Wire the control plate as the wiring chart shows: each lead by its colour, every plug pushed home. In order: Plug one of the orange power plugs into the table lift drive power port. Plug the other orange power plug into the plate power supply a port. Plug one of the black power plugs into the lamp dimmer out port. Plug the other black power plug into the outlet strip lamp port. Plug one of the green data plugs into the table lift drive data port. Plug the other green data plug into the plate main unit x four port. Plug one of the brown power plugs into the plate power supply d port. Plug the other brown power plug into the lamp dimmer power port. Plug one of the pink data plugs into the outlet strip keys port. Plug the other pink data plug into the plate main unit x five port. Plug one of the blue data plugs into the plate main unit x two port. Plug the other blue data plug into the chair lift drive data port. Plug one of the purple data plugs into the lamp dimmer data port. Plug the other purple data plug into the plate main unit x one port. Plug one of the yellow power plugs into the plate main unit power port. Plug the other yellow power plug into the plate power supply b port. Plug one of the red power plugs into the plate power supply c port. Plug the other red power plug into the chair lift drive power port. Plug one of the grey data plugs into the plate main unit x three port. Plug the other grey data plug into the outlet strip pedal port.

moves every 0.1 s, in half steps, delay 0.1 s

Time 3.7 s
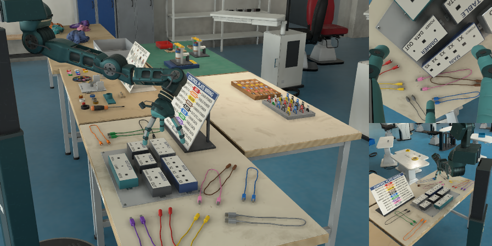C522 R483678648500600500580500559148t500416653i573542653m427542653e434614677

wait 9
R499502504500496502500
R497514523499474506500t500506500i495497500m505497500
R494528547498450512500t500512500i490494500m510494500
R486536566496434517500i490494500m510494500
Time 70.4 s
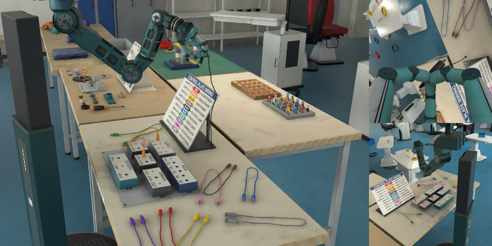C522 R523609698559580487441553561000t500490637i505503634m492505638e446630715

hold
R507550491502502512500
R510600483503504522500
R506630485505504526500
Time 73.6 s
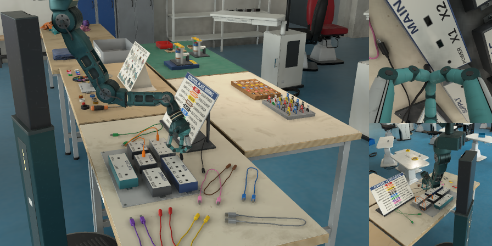C522 R499715689500600500424500565001t500490638i506503635m492505638e420650708

R496486499
R502478500
R502474500
R502480502
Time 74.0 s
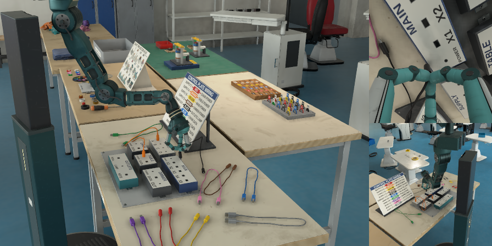C522 R498711689500600500424500565001t500490638i506503635m492505638e419650708

hold
hold
hold
R500484482502502498500m508495494
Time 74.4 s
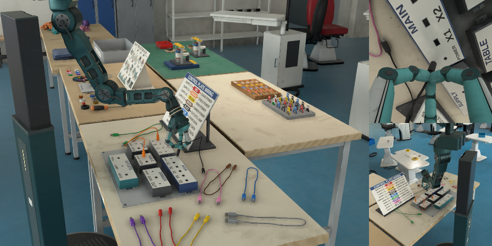C522 R498710689500600500424500565000t500491638i506503635m492505638e419650708

R497466462501506496500i496498497
R490456441501512494500
R482454424503514490500
R474460405502516488500
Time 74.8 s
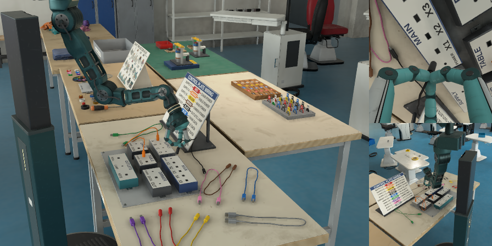C522 R497703680504600501428502569000t500491638i506503635m492505638e418651706

R468470389502518486500
R463484382502518486500
R459496382502518486500
R458508388502520486500
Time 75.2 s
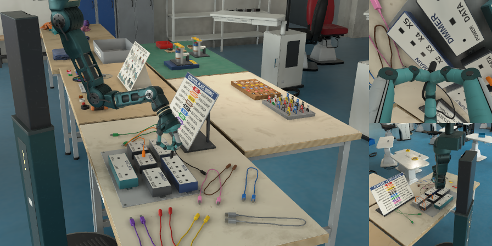C522 R490698657514599502438507578000t500491638i506503635m492505638e413652699

R457520399502518486500
R461532418500516488500
R468540440501512490500
R477538461501508492500t500507495m509495493
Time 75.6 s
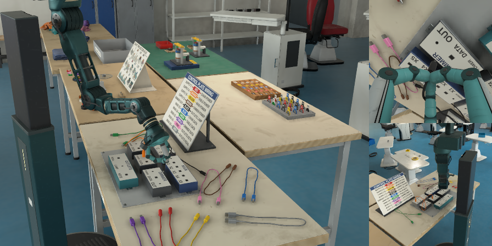C522 R483702638524597502449511585000t500491638i506503635m492505638e408652693

R483532476501506494500t500506495m508495494
R492526487
R498520496
R500510500498500500500
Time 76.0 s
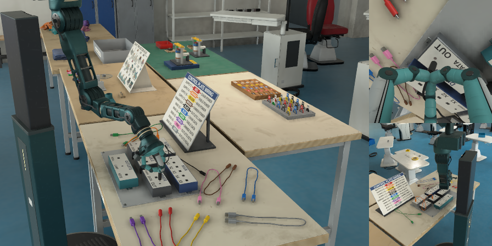C522 R480709633527596502452512587000t500491638i506503635m492505638e406653691

hold
hold
hold
R502504502t500508494i495497495m510494492
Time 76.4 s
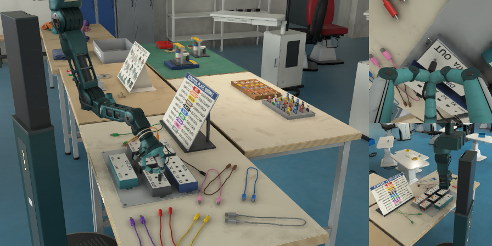C522 R480710633527596501452512587000t500491638i506503635m492505638e406653691

R502508502i494497495
R502508500m511494492
R500506500
R500506500
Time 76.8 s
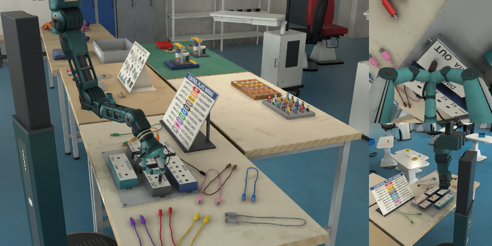C522 R480711633527596501452513587000t500491638i506503635m492505638e406652691

R500508500500500502500
R500508500499500510500
R498508500501500520500t500509493i492496494m512493490
R500510500499500526500t500511493i491495493m514492489
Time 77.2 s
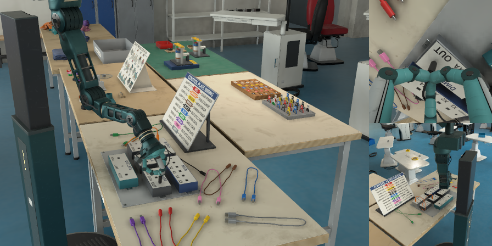C522 R480712633523597501452511587000t500491638i506503635m492505638e407652690

R500512502500500528500t500512491i489494491m515491487
R498512502500502528500t500513490i488493489m517490485
R496514502501502526500t500514489i487492487m518490484
R496514502500500518500i486492487m519489483
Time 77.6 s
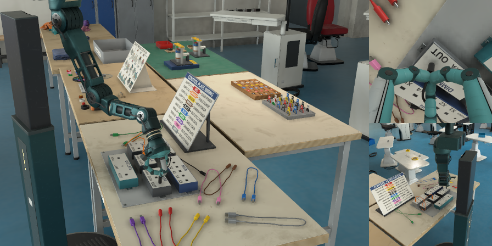C522 R480713632505600500451503587000t500491637i505503635m492505637e415648687

hold
R494510503
hold
Rt500516488i485491485m520488482
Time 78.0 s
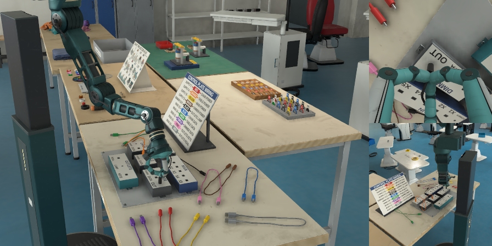C522 R480713632500600499451501587000t500491637i505503635m492504637e418646686

R492514503502500504500t500517487i483490483m522487480
R491516505t500517486m522487479
R489518505502500504500i483490482
R489520505502500504500
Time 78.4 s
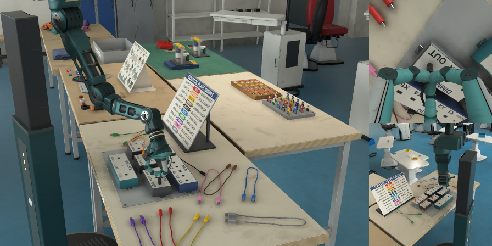C522 R479714633500600500451500587000t500491637i505503635m492504637e418646686

R489522507
R487524508503500506500
R487526508
R487528508
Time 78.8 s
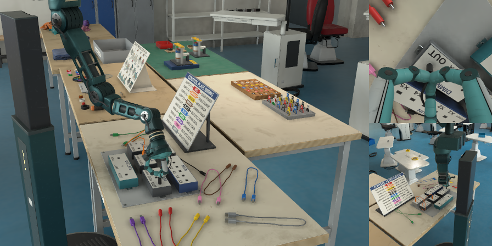C522 R479714633500600500450500587000t500491636i504503635m492505637e418646686

hold
hold
R493514505502500502500t500515489i486492485m519489482
R498502502500500500500t500504494i497498493m508495491
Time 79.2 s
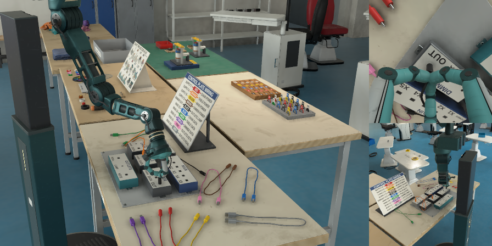C522 R479714633500600500450500587000t500491636i504503635m492505637e418646686

R500500500t500492499i510506500m494503498
R500498500t500487500i514508501m489506500
R500494500t500487501m487507501
R502488500t500497501i504502502m494504502
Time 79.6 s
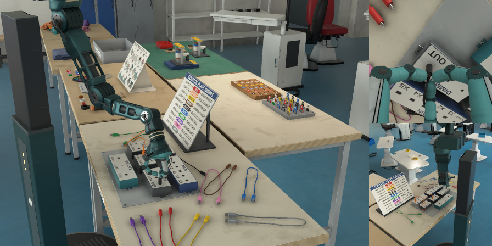C522 R479714633500600500450500587016t500482636i513508635m486508635e418647687

R502472500t500497500i504502501m495503501
R502450500t500498501i504502501
R500434500t500497500
R502428502
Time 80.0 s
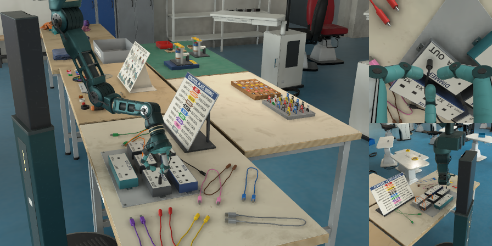C522 R480706633500600499450501587029t500477636i519511637m480512637e417647687

R522428501500504498500
R548428500499506494500
R572424499497508490500
R587420503497508488500
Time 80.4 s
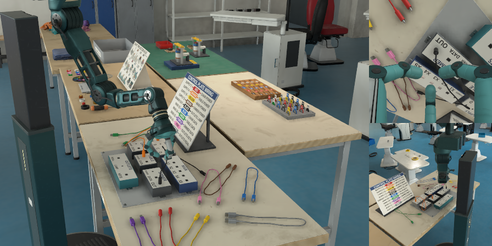C522 R486691633503600499453503588031t500477636i521512637m479512637e421645686

R593416504496508486500
R596414506496508484500
R594412508496508484500
R592410509496508484500
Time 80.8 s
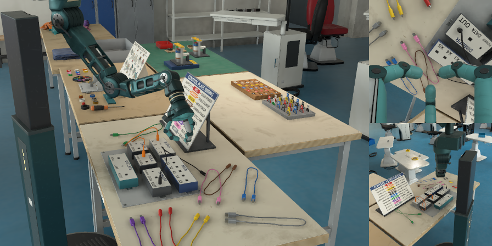C522 R506673634513599495459510591031t500477636i521512637m479512637e434635683

R590410511496508484500
R584414512496506484500
R574426511496506486500
R558438509497506488500
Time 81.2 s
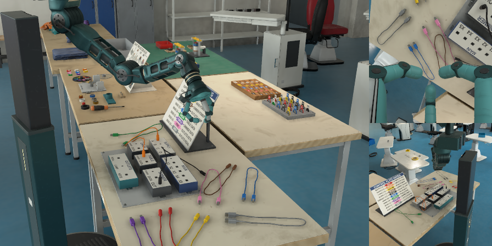C522 R525655636523597492465516592031t500477636i521512637m479512637e446622683

R533464506
R510486503499500496500
hold
hold
